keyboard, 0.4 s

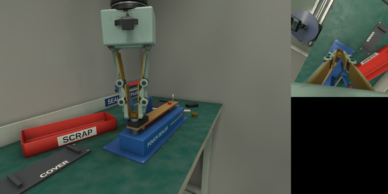R -34 128 412, 0 100 0, -99 0 13, 24. Camera 257, -1 23 97, 100 3 0

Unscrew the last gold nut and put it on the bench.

> a1 q36 x24
